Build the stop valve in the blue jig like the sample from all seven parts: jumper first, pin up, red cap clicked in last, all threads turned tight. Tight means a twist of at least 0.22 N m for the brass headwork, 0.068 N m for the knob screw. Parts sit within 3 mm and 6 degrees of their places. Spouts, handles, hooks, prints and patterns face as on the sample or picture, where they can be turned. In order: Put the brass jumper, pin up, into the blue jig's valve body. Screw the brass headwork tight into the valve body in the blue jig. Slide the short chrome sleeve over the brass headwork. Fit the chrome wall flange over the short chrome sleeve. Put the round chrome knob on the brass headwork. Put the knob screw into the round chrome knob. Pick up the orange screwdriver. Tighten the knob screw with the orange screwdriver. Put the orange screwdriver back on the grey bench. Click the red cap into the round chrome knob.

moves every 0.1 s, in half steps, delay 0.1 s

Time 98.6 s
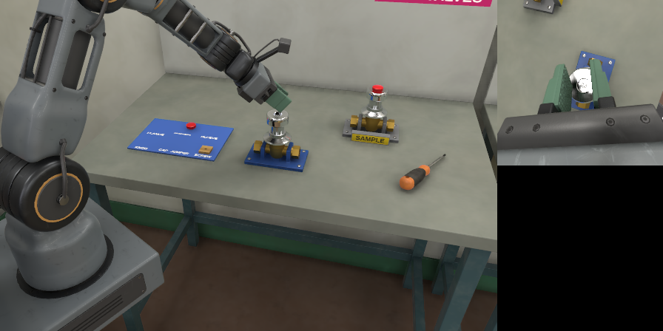C535 R517615474570571512511505401026e442530410

R528500487538548514500
R530506487544554515500
R532506486546558515500
R531506484546560515500
R531506484544560515500
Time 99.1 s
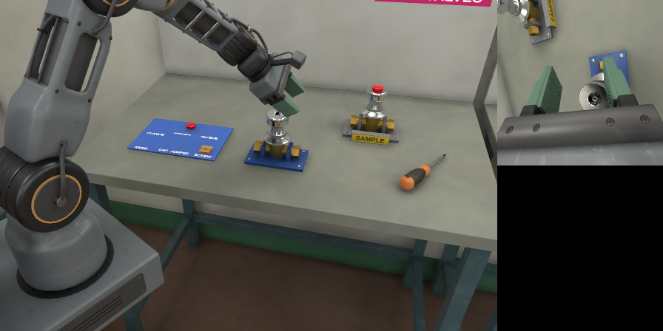C535 R525615470564576507463539416054e447532411

R532506483544560515500
R532506486545560514500
R532506486545560514500
R531506484544560512500
R531506484542562513500
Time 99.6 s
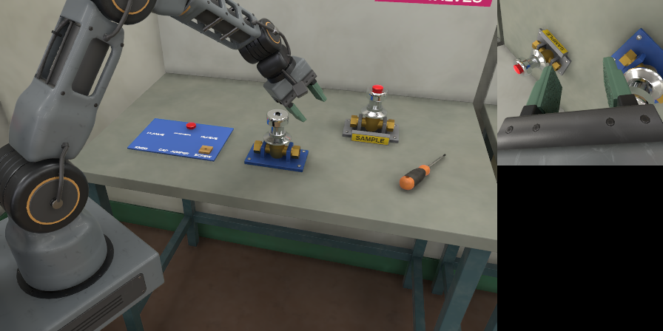C535 R534617466556583505420556477054e453535410

R532504486542562513500
R532506486542560513500
R532506486542562513500
R530506487542562513500
R530506487542562513500
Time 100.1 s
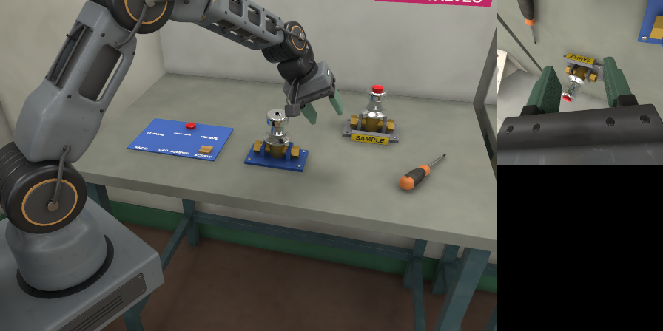C535 R543619463549587508421541545054e459538410

R532506486541562512500
R532506486540562513500
R533504488541562514500
R532504486541562514500
R532506486541562514500
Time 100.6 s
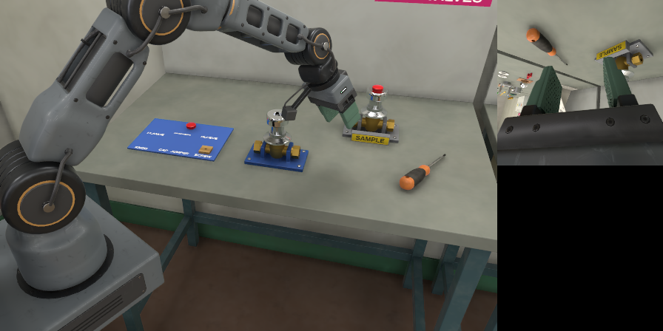C535 R552620459544589514459506591054e464542408

R533506488541562514500
R532506489539562516500
R533504488539562516500
R533504488540562517500
R532504486540562517500
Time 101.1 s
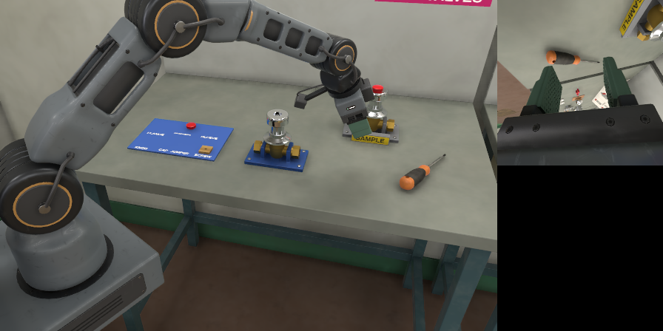C535 R560622456541589522518469593054e470546406

R530504487540562517500
R533504488540560517500
R533506488542560519500
R535504486542560519500
R533502488542560519500
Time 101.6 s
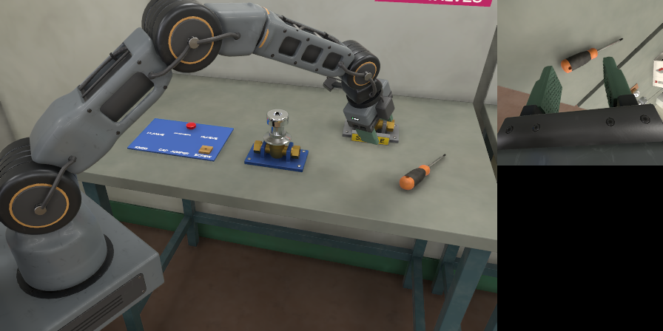C535 R568623453540586531565450557054e476551403

R533504488540558520500
R534504489543558520500
R534504489543558520500
R533504488544556522500
R535502486544556522500
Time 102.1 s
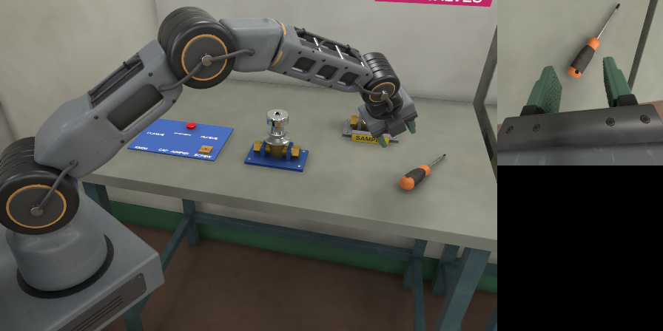C535 R578624449544580541590458487054e481556400

R536504485545556524500
R536502488545556524500
R532504489541550522500
R527502490536542518500
R518502491527532512500
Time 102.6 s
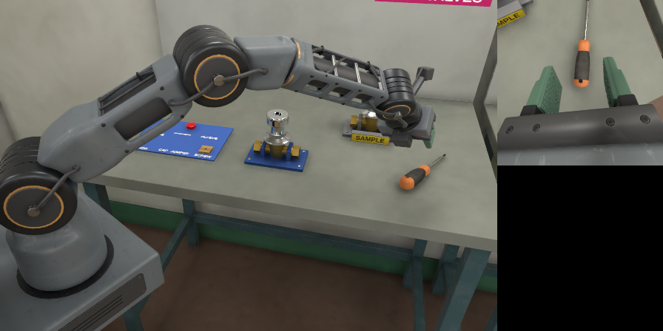C535 R586625446549573548578488439054e485562398

R514500495516520508500
R506500498508508504500
hold
hold
hold
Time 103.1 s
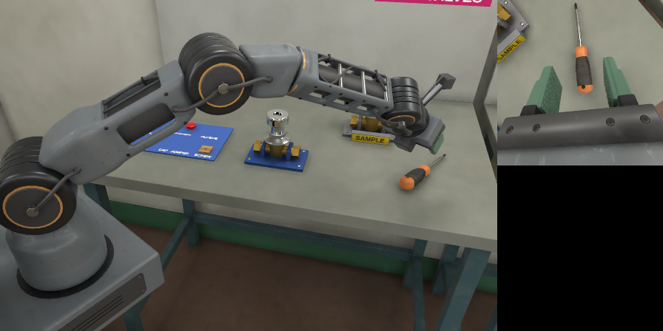C535 R589625445551571549570499428054e486563397

R500508503500500500494
R500520503
R501538504
R502552506
R503564508
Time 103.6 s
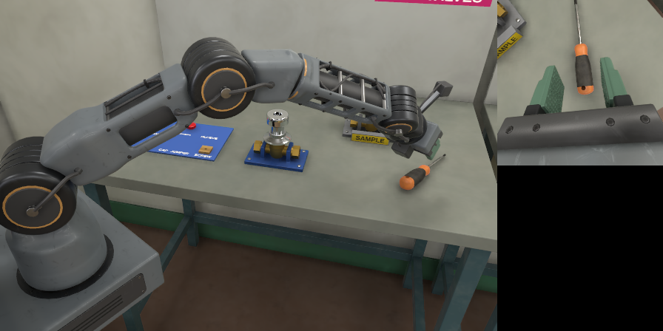C535 R589633446551571549570500428048e487566398

R504568509
R506562508
R505552506
R504540505
R504530505
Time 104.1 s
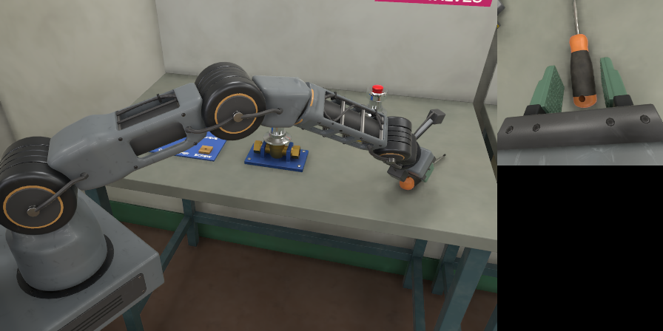C535 R590649448551571549570499428048e491577400

R505518504
R504510502
hold
hold
R500500500
hold
